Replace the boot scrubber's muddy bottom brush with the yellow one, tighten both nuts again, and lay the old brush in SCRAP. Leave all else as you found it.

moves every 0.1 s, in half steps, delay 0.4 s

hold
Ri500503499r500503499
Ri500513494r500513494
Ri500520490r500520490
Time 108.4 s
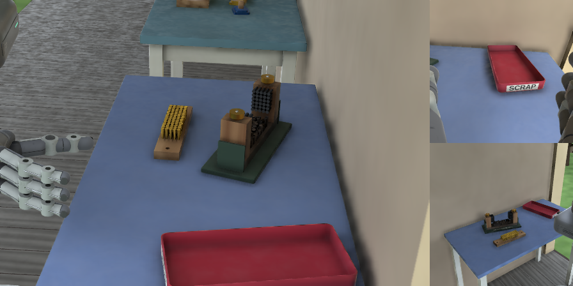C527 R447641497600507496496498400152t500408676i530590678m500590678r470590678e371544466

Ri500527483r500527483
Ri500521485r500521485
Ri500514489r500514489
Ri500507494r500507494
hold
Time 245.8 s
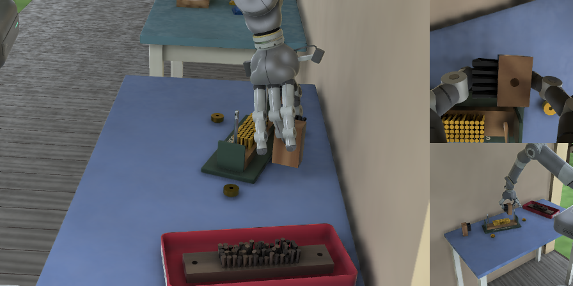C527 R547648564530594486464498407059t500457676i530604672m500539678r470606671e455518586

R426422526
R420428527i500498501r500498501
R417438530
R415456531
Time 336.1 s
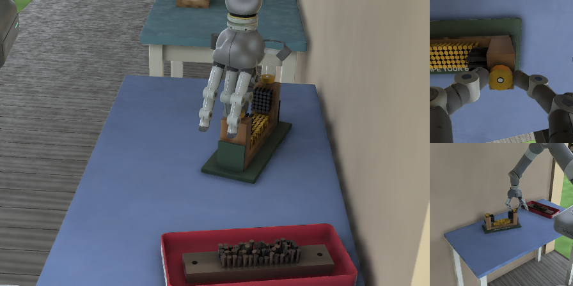C527 R519644570500600500448501414026t500473676i530594676m500522678r470598676e449505564

hold
hold
hold
Rt500513496m500482494r500499500
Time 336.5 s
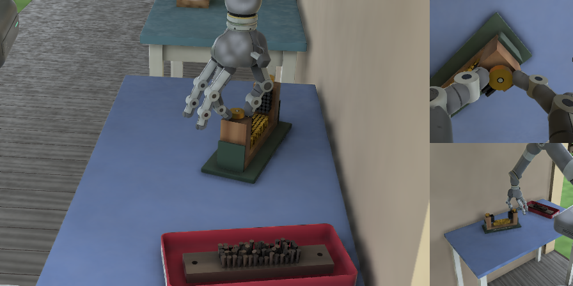C527 R519644570500600500408500460026t500473675i530594676m500522678r470598676e449505572

Rt500505499m500492498
Rt500499500m500501500r500501500
R498498499500492500500t500498500m500502500r500501500
R498500499500450500500t500497500m500503500
R499500498500408500500t500497500m500504500
R501500498500390500500t500496500i500512494m500506500r500511494
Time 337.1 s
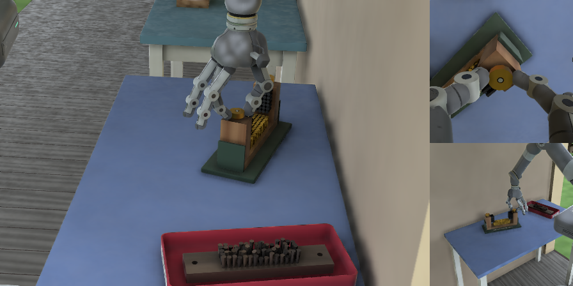C527 R519644570500600500408500460026t500473676i530594676m500523678r470596676e449505572

R502500499500384500500t500497500i500517491r500515491
R502500499500384500500t500499500i500521488r500515491e504504453
R502500499500386500500i500514491r500512491
R502498499500386500500i500512491r500511492
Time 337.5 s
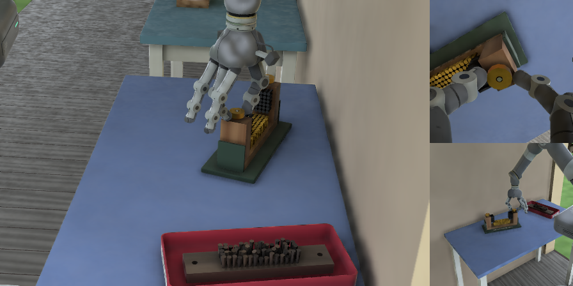C527 R519644570500600500429500429033t500469676i530594676m500526678r470598676e449505568

R501498502500386500500i500509493r500510492
R501500502501388502500e505508455
R500500500501390502500
R502500499500392500500i500501499
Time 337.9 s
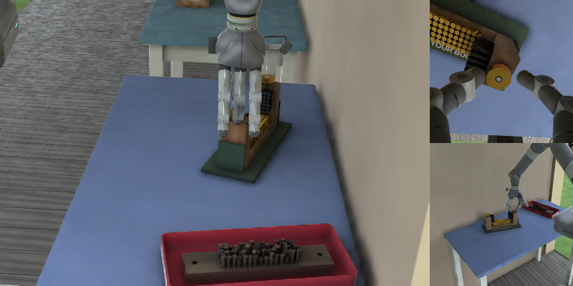C527 R519644569500600500510500401040t500467676i530615664m500530678r470614666e450505559

R501500502500392500500r500501499
R499500502500392500500
R500500500500392500500e502512460
R500500500500392500500
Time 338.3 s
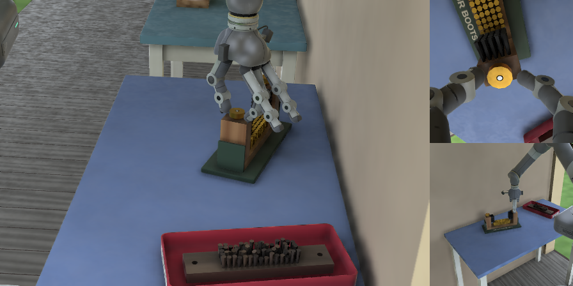C527 R520644570500600500583500444040t500467676i530624657m500530678r470624658e451507550

R498500501500394500500
R499500502500396500500
R498500501500396500500e504518462
R500500500501398502500
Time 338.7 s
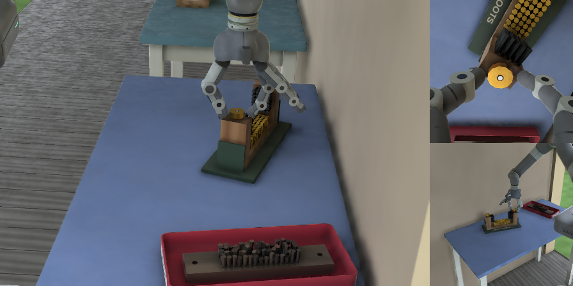C527 R520644570500600500597500524040t500467676i530625657m500530678r470625657e451509542

R499500498500400500500e503520466
R498500501500400500500
R498498501500400500500
R500500500500402500500
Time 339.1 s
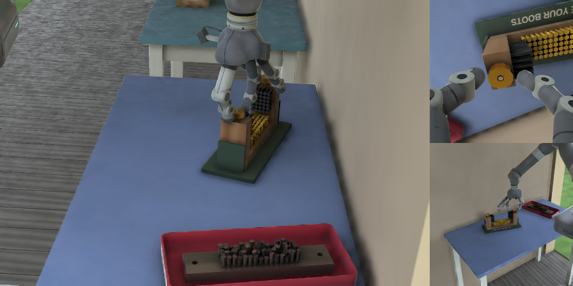C527 R519644570500600500549500587040t500467676i530625657m500530678r470625657e452512534

R500502500500402500500
R499500498500400500500e502516477
R498500499500400500500e503522470
R498500499500400500500e503544448
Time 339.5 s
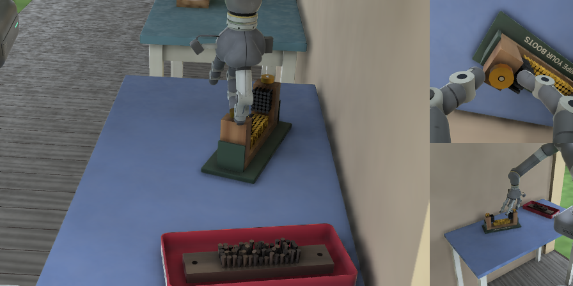C527 R519644570500600500474500596040t500467676i530625657m500530678r470625657e452516528

R498500501500410500500e504560435
R502500499500448500500e503542458
R502500499
hold
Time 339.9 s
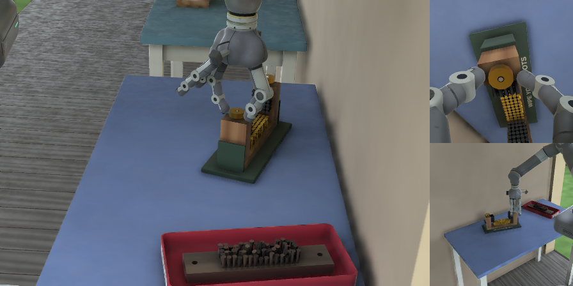C527 R519644570500600500414500551040t500467676i530625657m500530678r470625657e452519522

hold
R500500500t500506500m500495500
R499500504499500498500
Rm500495500
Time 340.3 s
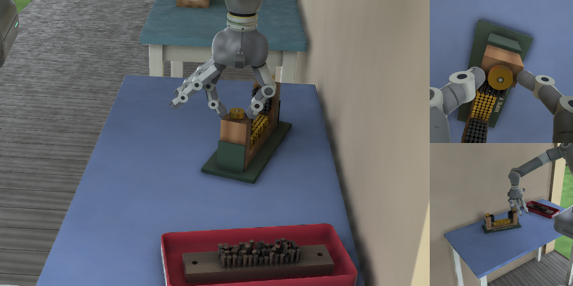C527 R519644570500600500401500510040t500467676i530625657m500530678r470625657e453528513

R501498502500500500500t500505500m500495500
Rt500501500m500495500
R498500501500502500500t500504498i500499501m500495498r500499501
R498500501500514500500t500509497i500494505m500488495r500495504
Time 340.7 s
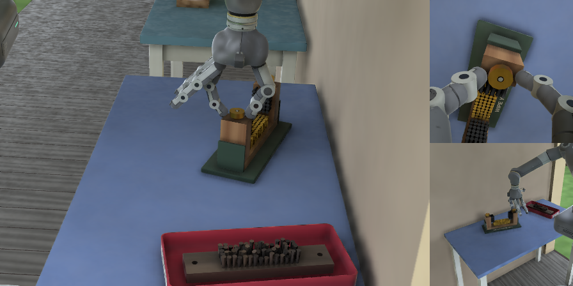C527 R519644570500600500401500511033t500471676i530625657m500527678r470625657e453528514

R500500500500532500500t500514495i500493506m500481492r500493506
R500500500500562500500t500515495i500492506r500493506e499466535
R498500501500590500500t500515495i500492506m500481493r500492506e495440567
R501498502500600500500i500492506r500492506
